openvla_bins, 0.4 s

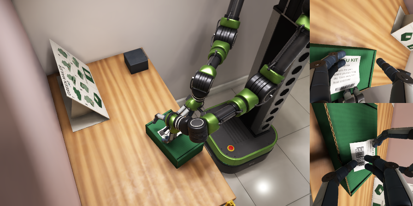R 112 91 1274, -58 77 27, -56 -14 -82, 16, tips 0 -19 146, 12 15 147, -12 14 147. L 25 122 1232, -45 34 83, -55 -83 4, 73, tips 0 45 146, 12 -45 147, -12 -45 146. Base. Camera 1158, -1 -62 -79

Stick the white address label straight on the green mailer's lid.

134 126 130 128 128 128 41 128 130 128 128 128 128 128 128 128 128 127 126 128 128 128 175 128 128 128 128 128 128 128 128 128 128 128 128
